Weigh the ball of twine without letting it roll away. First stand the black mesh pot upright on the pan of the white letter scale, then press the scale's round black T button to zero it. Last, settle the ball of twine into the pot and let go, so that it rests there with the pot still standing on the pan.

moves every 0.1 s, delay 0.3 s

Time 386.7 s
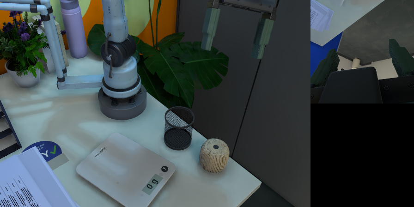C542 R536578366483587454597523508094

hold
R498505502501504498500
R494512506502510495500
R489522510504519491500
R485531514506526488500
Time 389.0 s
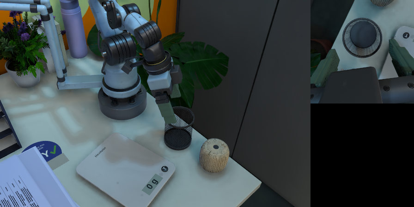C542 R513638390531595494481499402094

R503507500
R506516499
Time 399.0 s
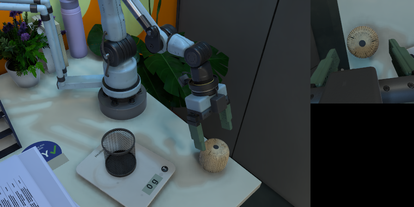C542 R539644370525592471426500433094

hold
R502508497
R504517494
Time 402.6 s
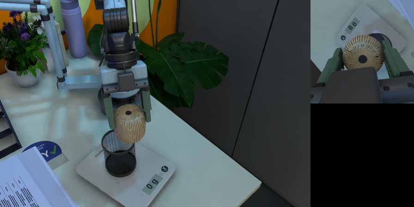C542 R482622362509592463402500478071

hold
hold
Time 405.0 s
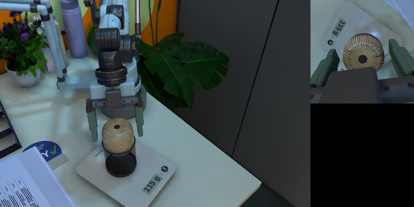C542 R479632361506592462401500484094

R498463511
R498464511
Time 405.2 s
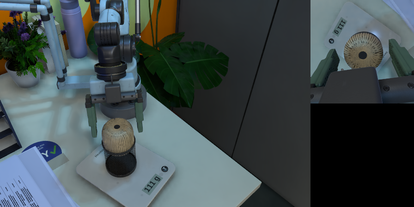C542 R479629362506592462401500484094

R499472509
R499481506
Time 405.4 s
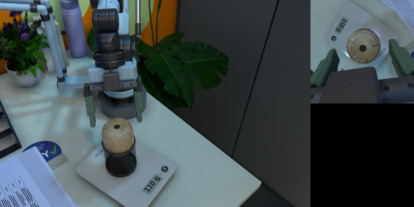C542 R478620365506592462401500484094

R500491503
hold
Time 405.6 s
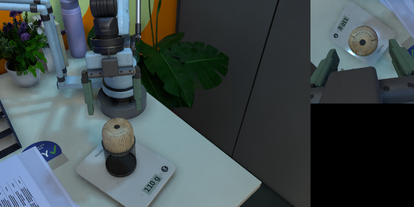C542 R478615367506592462401500484094

hold
R500500500
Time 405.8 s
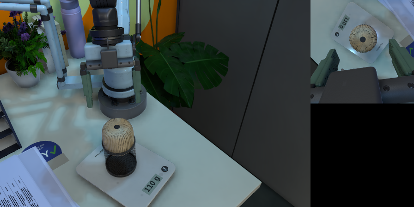C542 R478611368506592462401500484094

hold
hold
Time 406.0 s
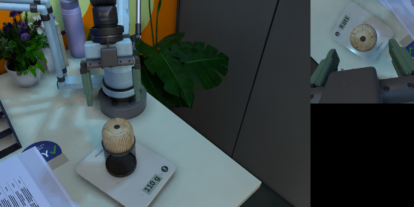C542 R478611368506592462401500484094

hold
hold
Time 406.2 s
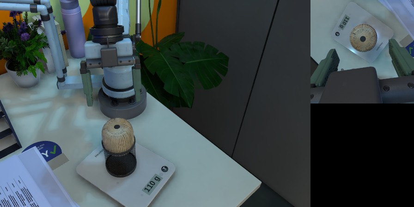C542 R478611368506592462401500484094

hold
hold
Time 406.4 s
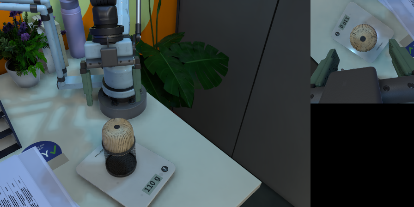C542 R478611368506592462401500484094

hold
hold
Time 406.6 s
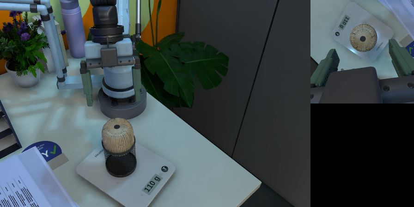C542 R478611368506592462401500484094

done
